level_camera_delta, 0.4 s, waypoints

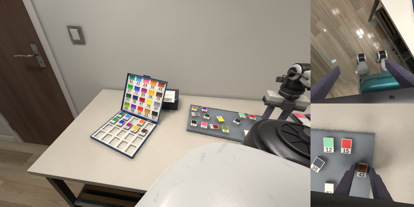R 511 448 459, 0 100 0, 93 0 -36, 40. L -236 160 -45, 0 100 0, 57 0 82, 128. Base. Head -55 35. Camera 478, 0 57 82, 100 0 0

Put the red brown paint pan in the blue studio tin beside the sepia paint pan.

R500499500500500500482 L500500500 E500500
